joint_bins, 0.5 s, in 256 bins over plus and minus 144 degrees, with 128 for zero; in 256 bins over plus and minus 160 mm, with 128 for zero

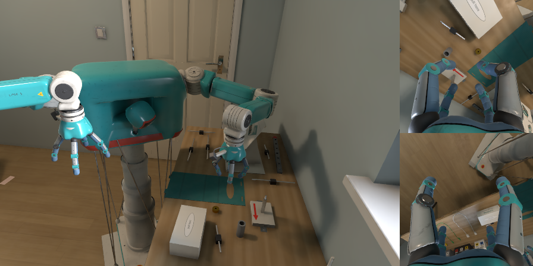R joints 89 65 -61 127 109 -96 4, 337 -199 332, -1 0 -100, 20 98 0, 126, tips 0 -73 123, 72 0 123, 0 72 123, -72 0 123. L joints 67 57 -54 105 -93 100 -60, 452 249 233, -1 0 -100, -49 -87 0, 55, tips 0 34 123, 34 0 123, 0 -34 123, -34 0 123. Torso joints 461. Base. Camera 1052 -148 780, -79 37 -49, 39 92 5

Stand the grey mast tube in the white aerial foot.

128 128 128 128 128 128 128 255 128 128 128 128 128 128 128 128 128 128 128 128 123 123 123 115 120 120 118 112 128 128 128 128 128 128 128 128 128 128 128 128 128 130 128 128
